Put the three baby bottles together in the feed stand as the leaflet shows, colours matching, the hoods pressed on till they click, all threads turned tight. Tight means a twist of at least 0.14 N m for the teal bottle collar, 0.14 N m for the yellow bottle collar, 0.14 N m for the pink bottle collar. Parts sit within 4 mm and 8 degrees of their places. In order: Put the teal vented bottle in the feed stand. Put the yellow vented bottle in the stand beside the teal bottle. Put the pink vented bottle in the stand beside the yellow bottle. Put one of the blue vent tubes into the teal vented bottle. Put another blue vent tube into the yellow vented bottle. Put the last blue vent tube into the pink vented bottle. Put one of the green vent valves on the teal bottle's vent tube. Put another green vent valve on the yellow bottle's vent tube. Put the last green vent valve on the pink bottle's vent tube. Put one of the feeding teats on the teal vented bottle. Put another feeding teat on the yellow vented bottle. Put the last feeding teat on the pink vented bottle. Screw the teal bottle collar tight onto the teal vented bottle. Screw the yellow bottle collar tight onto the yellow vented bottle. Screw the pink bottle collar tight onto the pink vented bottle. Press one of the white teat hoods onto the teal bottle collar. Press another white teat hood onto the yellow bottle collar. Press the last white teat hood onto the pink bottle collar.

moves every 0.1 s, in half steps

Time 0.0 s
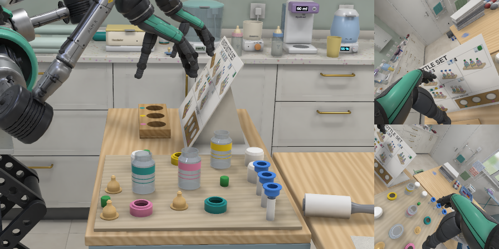C519 R492590582499600500595501531096t515488623i521606624m504606625r487607622l472604602e421603543 L508602701501600500405501469096t515512623i521394624m504394625r487393622l472396602e420577745

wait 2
Ri501500500r500489501l500498501
Ri502500500m501500500r500458494l502476507
Ri502500500m502500500r502437467l506446496
Rm502500500r503450448l507439468
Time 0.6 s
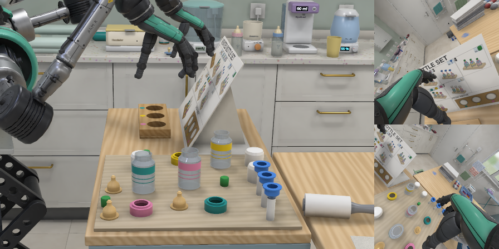C519 R492590582499600500595501531096t515488623i523605624m505606625r488562613l474576609e421603543 L508602701501600500405501469096t515512623i521394624m504394625r487393622l472396602e420577745

Rl505462455
Rl501489465
Rl500500486
Rr500500495l501500495
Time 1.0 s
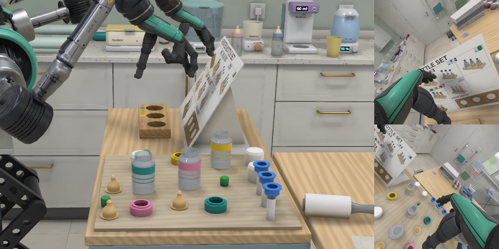C519 R491590582499600500595501531096t515488623i523606624m506606625r490540571l478538563e421603543 L508602701501600500405501469096t515512623i521394624m504394625r487393622l472396602e420577745

Rl501501496
Rl500501497 Li501500500r500511501l500502501
Li502500500m501500500r500542494l502524507
Li502500500m502500500r502563467l506554496
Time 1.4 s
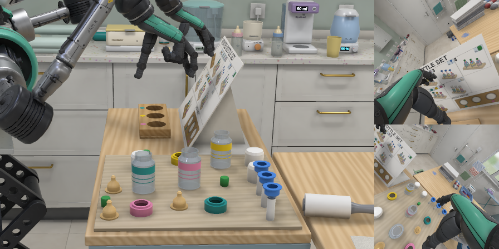C519 R491590582499600500595501531096t515488623i523606624m506606625r490540566l479539560e421603543 L508603701501600500405501469096t515512623i522395624m504394625r487410622l472403606e420577745

Lr503550448l507561468
Lr502523457l505538455
Ll501511465
Ll500500486
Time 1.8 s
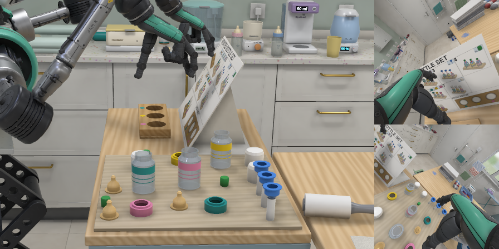C519 R491590582499600500595501531096t515488623i523606624m506606625r490540566l479539559e421603543 L508602701501600500405501469096t515512623i523394624m506394625r490461571l479462566e420577745

Lr500500498l501500497
R498492499 L498492499r500500498l501500498
R497476501e502484501 L498474499r500500498e492470497
R496458499501500498500e501468503 L497456501r500500498e487446494
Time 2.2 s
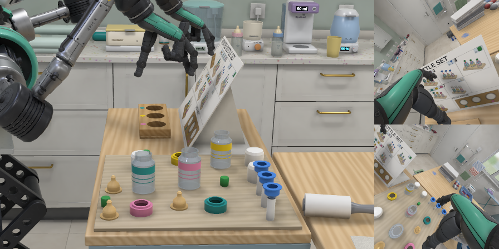C519 R491588582499600500595501531096t515488623i523606624m506606625r490540566l479539559e421601543 L508601701500600500405500469096t515512623i523394624m506394625r490461569l479462562e419575745

R496448499e499452502 L497444501l500500499e484434492
R498452499e496450499 L496454499r500500499e490442490
R502462501e501458503 L500462500r500499499l500499499e491450492
R504476501499500502500e504476505 L504478501e493462496
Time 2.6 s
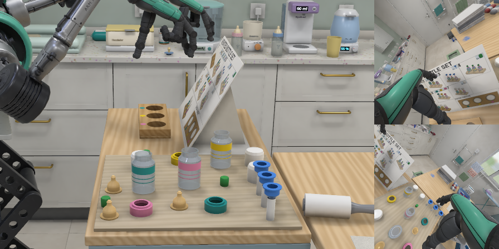C519 R491577582500600501595500531096t515488623i523606624m506606625r490540566l479539559e421591543 L507590701501600500405501469096t515512623i523394624m506394625r490461567l479462560e417563743

R506494502e507494504 L504496501r500499499e496482499
R503502502
hold
hold
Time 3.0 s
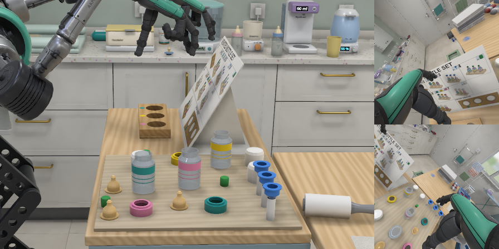C519 R492577582499600500595501531096t515488623i523606624m506606625r490540566l479539559e422591544 L508590701500600500405500469096t515512623i523394624m506394625r490460566l479461560e416561743

hold
B500501503
B500503514
B499508531
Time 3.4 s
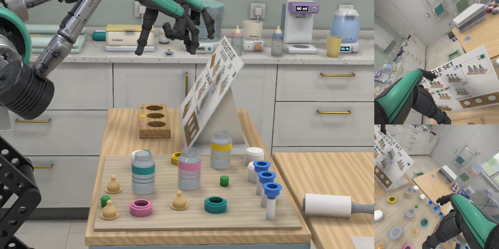C519 R492577584499600501595501533096t515488623i523606624m506606625r490540566l479539559e423590546 L507590703501600501405501468096t515512623i523394624m506394625r490460566l479461560e415560744

B499512547
B499515559
B499516566
B499517566
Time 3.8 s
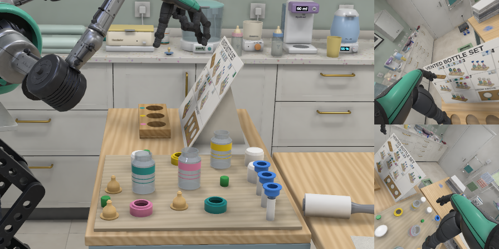C519 R500577611499600500588501547096t515488623i523606624m506606625r490540566l479539559e438590562 L496590732500600500412501453096t515512623i523394624m506394625r490460566l479461560e398560756

B499515559
B499512547
B499507531
hold
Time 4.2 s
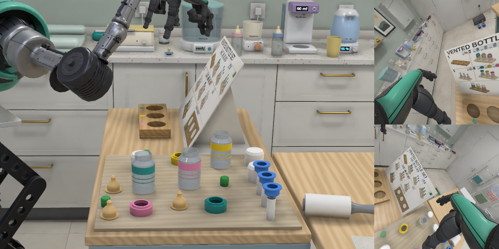C519 R503576636499600500581501559096t515488623i523606624m506606625r490540566l479539559e449590577 L482590754501600500419501441096t515512623i523394624m506394625r490460566l479461560e383560765

hold
hold
hold
hold
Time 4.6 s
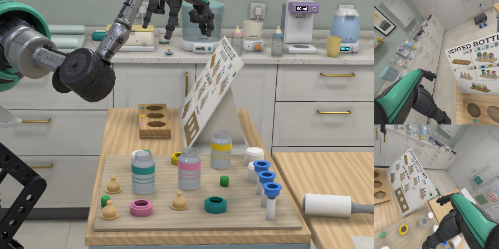C519 R504577635499600500581501559096t515488623i523606624m506606625r490540566l479539559e449590578 L483590754500600501419501441096t515512623i523394624m506394625r490460566l479461560e382560765

hold
hold
hold
hold
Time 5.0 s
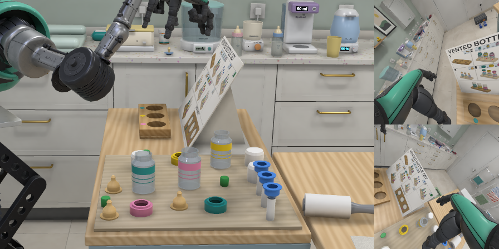C519 R504577636499600500581501559096t515488623i523606624m506606625r490540566l479539559e449590578 L482590754501600500419501441096t515512623i523394624m506394625r490460566l479461560e382560765

hold
L498500499501496498500
L497500493501492496500
L498502489502488494500
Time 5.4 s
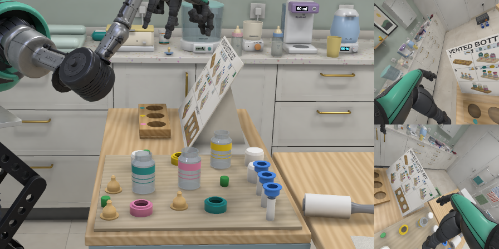C519 R504577636499600500581501559096t515488623i523606624m506606625r490540566l479539559e449590578 L482590753502600501421502439096t515512623i523394624m506394625r490460566l479461560e382560765

L496504485503486492500
L495504482502482489500e497486498
L493506478503476485500e496480495
L491508477502474482500e493480496
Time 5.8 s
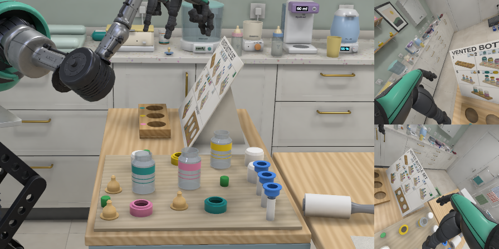C519 R504577635499600500581501559096t515488623i523606624m506606625r490540566l479539559e449590578 L482591750510599503430509429096t515512623i523394624m506394625r490460566l479461560e381558764

L490512476503472478500e495484497
L487514477501470474500e492482497
L484516477500470471500e491478496
L480520479500470468500e491480496
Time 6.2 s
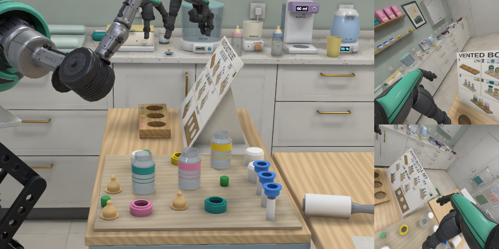C519 R504577636499600500581501559096t515488623i523606624m506606625r490540566l479539559e449590578 L480594745527596508449521417096t515512623i523394624m506394625r490460566l479461560e380554764

L476518479497472464500e491478496
L472522481497474462500e488476497
L468522486494474459500e489476495
L465524488492476458500e489478495
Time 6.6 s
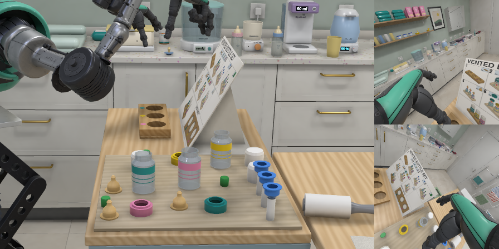C519 R504577635499600500581501559096t515488623i523606624m506606625r490540566l479539559e449590578 L475598742550586513473530408096t515512623i523394624m506394625r490460566l479461560e378549763

L461524490490480457500e487480498
L458524494488484458500e486478495
L455524496484486460500e486478495
L452522499483488462500e487478494
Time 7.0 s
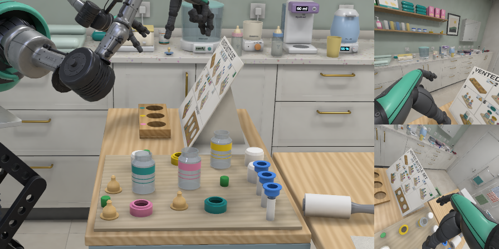C519 R504577635499600500581501559096t515488623i523606624m506606625r490540566l479539559e449590578 L467602740572568514493526404096t515512623i523394624m506394625r490460566l479461560e375545762

L452520499483490464500e489482495
L453518502482490466500e489484495
L454516503481492470500e489484495
L457514502484494474500e491486496
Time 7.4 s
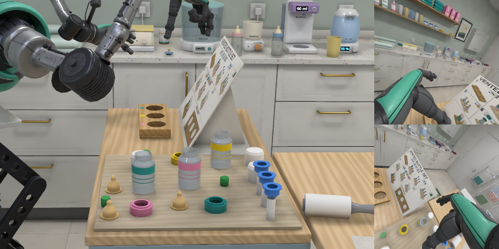C519 R504577635499600500581501559096t515488623i523606624m506606625r490540566l479539559e449590578 L458606740586550511504514401096t515512623i523394624m506394625r490460566l479461560e372541761

L462512503484496477500e492488497
L466512504486496481500e493490496
L473506504488496485500e493490496
L480506501491498489500e497494498
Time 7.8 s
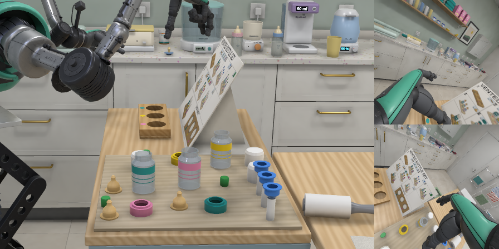C519 R504577636499600500581501559096t515488623i523606624m506606625r490540566l479539559e449590578 L451608741592538509508503400096t515512623i523394624m506394625r490460566l479461560e371539760

L487502501e496496499
L493502500497500498500e497498501
hold
L500498500
